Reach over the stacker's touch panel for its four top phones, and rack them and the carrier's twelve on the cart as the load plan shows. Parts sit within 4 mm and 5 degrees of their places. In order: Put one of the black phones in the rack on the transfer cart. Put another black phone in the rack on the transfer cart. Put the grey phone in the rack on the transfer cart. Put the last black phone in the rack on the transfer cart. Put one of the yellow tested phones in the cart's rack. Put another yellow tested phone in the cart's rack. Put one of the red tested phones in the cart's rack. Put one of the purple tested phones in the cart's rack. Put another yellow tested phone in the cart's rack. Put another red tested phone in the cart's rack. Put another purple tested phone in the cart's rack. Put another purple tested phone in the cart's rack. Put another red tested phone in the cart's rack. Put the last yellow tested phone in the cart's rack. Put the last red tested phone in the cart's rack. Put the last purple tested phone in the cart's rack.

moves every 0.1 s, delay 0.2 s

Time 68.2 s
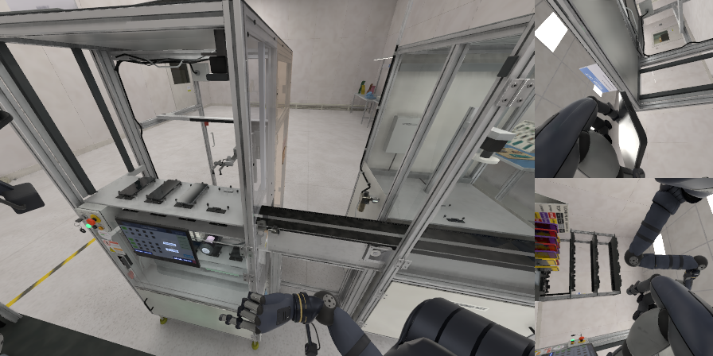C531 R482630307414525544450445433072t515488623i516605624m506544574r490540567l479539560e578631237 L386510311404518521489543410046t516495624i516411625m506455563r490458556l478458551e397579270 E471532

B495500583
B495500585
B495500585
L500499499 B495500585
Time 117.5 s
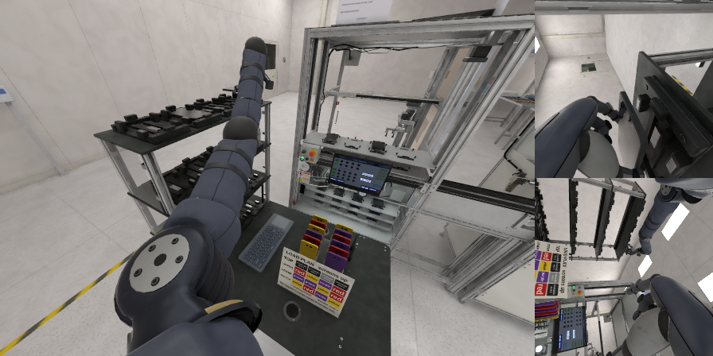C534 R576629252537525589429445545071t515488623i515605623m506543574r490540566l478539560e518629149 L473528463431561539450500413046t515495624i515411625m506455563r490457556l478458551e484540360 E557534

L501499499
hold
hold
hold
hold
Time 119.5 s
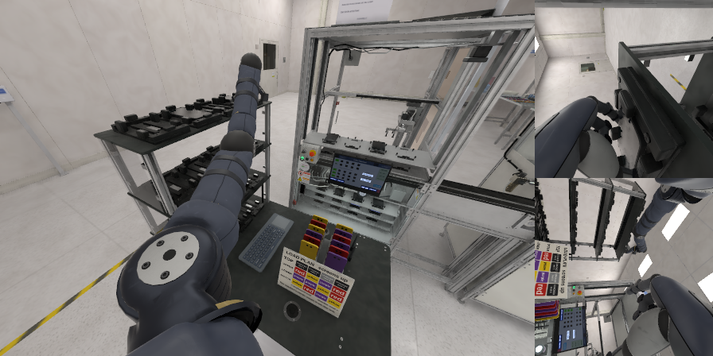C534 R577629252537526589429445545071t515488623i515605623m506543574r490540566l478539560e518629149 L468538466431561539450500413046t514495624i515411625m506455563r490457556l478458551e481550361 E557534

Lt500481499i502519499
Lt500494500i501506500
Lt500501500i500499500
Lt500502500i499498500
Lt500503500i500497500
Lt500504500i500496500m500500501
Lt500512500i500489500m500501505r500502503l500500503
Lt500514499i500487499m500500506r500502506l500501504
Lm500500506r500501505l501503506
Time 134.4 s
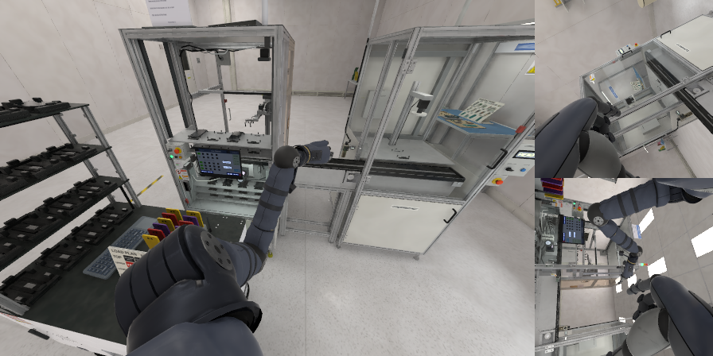C534 R576630253537525589429445545071t515488623i515605623m506543574r490540566l478539560e512629147 L546574404514526596401500514072t515512623i515394623m506457574r490460566l478461560e487622325 E557534

B558505570
B555504565
B551504560
L500500500 B547503556
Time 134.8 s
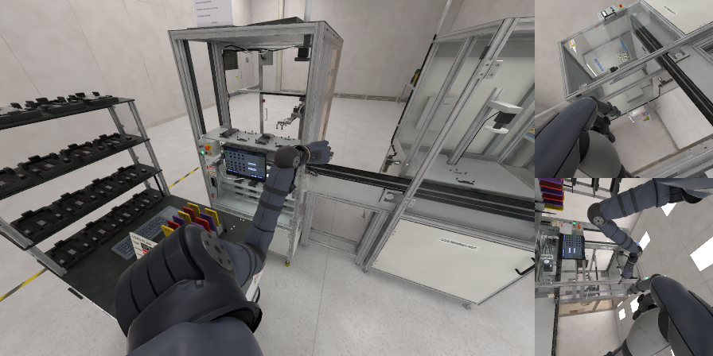C534 R576630252537525589429445545071t515488623i515605623m506543574r490540566l478539560e513629148 L546574404514526596401500514072t515512623i515394623m506457574r490460566l478461560e487622325 E557534

B543503550
B539503544
B534502538
L499499499 B529502530
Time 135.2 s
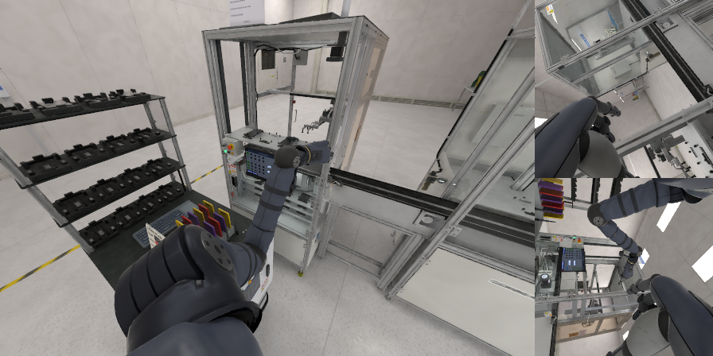C534 R576630252537526589429445545071t515488623i515605623m506543574r490540566l478539560e514629148 L546574404514526596401500514072t515512623i515394623m506457574r490460566l478461560e487622325 E557534

B524501524
R499500498 B518501518
L500499498 B513501512
B508501508
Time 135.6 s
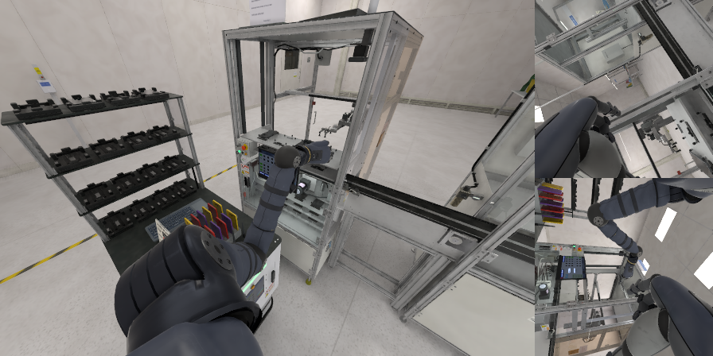C535 R576630252537526589429445545071t515488623i515605623m506543574r490540566l478539560e516629149 L546574404514526596401500514072t515512623i515394623m506457574r490460566l478461560e487622326 E557534

R499499498
hold
hold
hold
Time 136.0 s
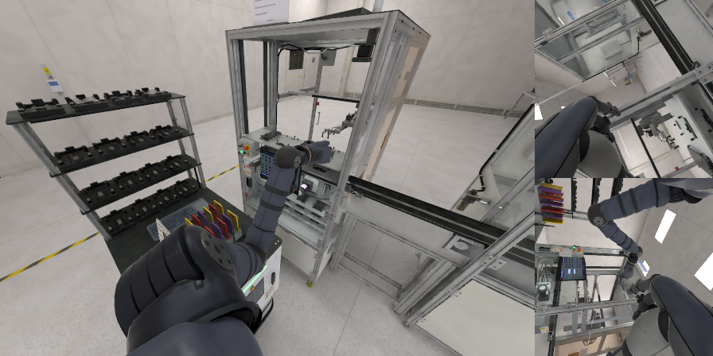C534 R577630252537526589429445545071t515488623i515605623m506543574r490540566l478539560e517629150 L547574404514526596401500514072t515512623i515394623m506457574r490460566l478461560e487622326 E557534

hold
hold
hold
hold
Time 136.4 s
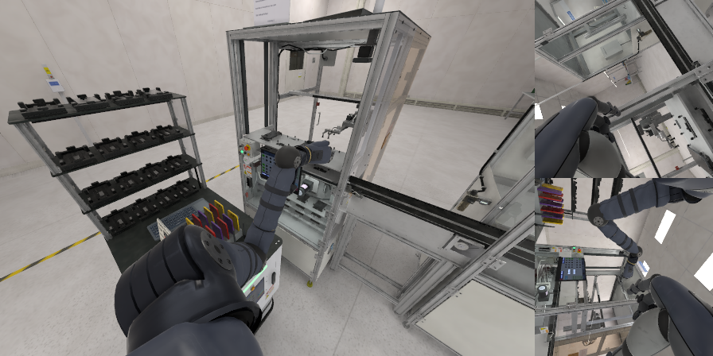C534 R577630252537525589429445545071t515488623i515605623m506543574r490540566l478539560e518629150 L547574404514526596401500514072t515512623i515394623m506457574r490460566l478461560e488622327 E557534

hold
B500500500
B501500501
B506500504
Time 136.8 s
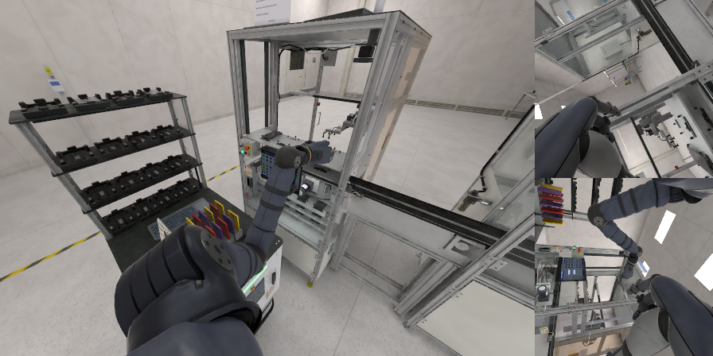C534 R577630252537525589429445545071t515488623i515605623m506543574r490540566l478539560e518629150 L547574404514526596401500514072t515512623i515394623m506457574r490460566l478461560e488622327 E557534

B514500511
B523500516
B531500519
B539500524
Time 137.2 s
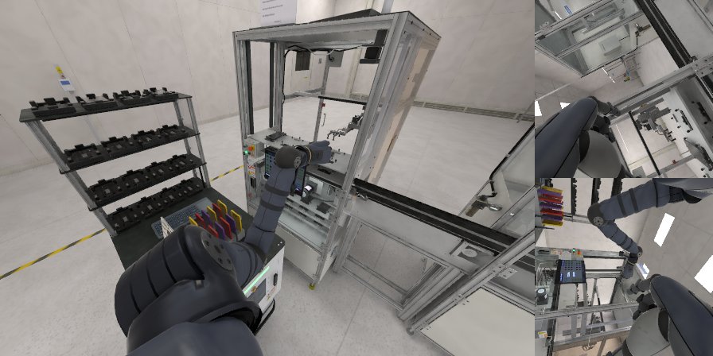C534 R577629252537525589429445545071t515488623i515605623m506543574r490540566l478539560e517629150 L547574404514525596401501514072t515512623i515394623m506457574r490460566l478461560e489622327 E557534

L502502502 B546501532
B553501539
R500500502 B558501543
L500501502 B563502548
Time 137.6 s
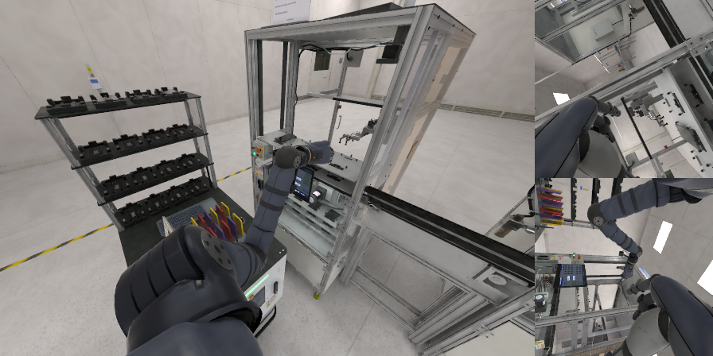C534 R577630252537525589429445545071t515488623i515605623m506543574r490540566l478539560e514629148 L547574404514526596401500514072t515512623i515394623m506457574r490460566l478461560e487622326 E557534

B567502553
L500501502 B569502555
B570503558
B571503561
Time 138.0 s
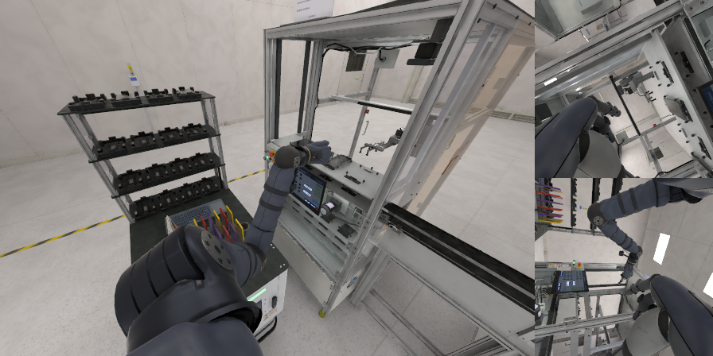C534 R577629252537525589429445545071t515488623i515605623m506543574r490540566l478539560e513629148 L546574404514526596401500514072t515512623i515394623m506457574r490460566l478461560e486622325 E557534

B570503559
B568503557
L499500501 B565503555
B561502551
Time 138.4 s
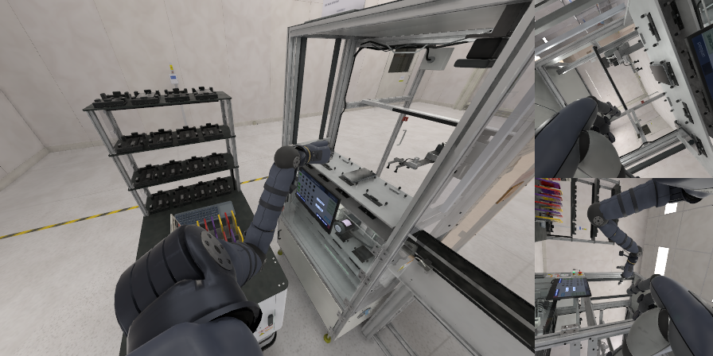C534 R576630252537525589429445545071t515488623i515605623m506543574r490540566l478539560e513629147 L546574404514526596401500514072t515512623i515394623m506457574r490460566l478461560e486622325 E557534

B556502547
B550502543
B543501537
L498499499 B536501529
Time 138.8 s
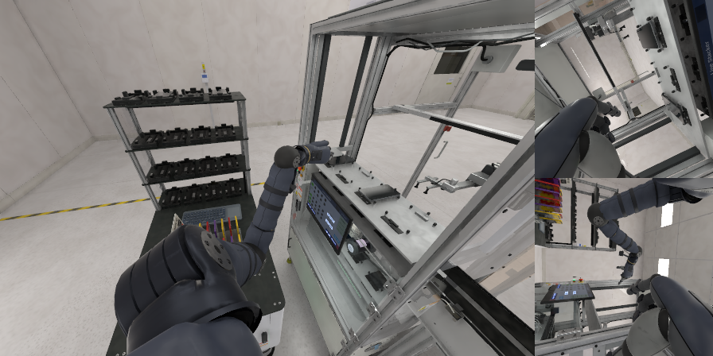C534 R576630252537526589429445545071t515488623i515605623m506543574r490540566l478539560e513629148 L546574404514526596401500514072t515512623i515394623m506457574r490460566l478461560e486622325 E557534

B528501523
L499498497 B519500517
R498499497 L499498497 B510500508
R498499497
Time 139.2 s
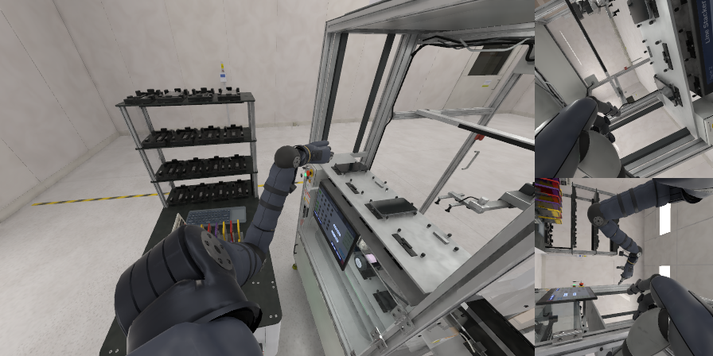C535 R576630252537526589429445545071t515488623i515605623m506543574r490540566l478539560e516629149 L546575404514526596401500514072t515512623i515394623m506457574r490460566l478461560e486622326 E557534

hold
hold
hold
hold
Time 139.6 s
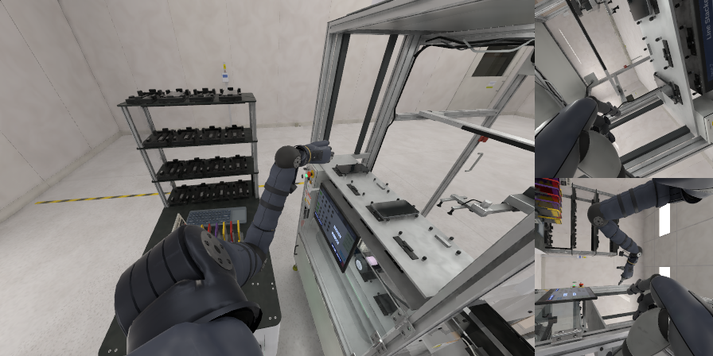C534 R577629252537525589429445545071t515488623i515605623m506543574r490540566l478539560e518629150 L547574404514526596401500514072t515512623i515394623m506457574r490460566l478461560e488622327 E557534

hold
hold
hold
hold
